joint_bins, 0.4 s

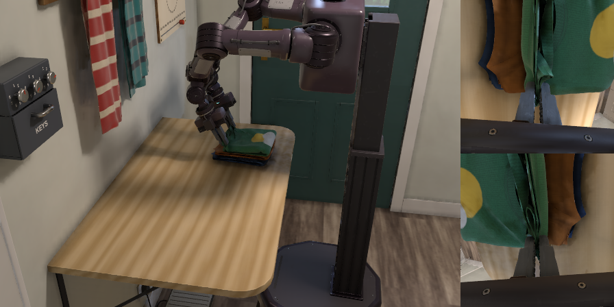R joints 94 13 -128 81 -62 36 68, 405 -77 78, -46 5 -88, 88 0 -47, 5. L joints 94 12 -128 83 -60 36 71, 397 68 77, -47 -5 -88, -88 0 47, 6. Torso joints 813. Base. Camera -3 1570 861, 21 -85 -47, -97 -24 0

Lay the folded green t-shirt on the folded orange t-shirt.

125 124 126 120 129 130 125 5 125 125 126 121 129 129 125 11 128 128 128 128
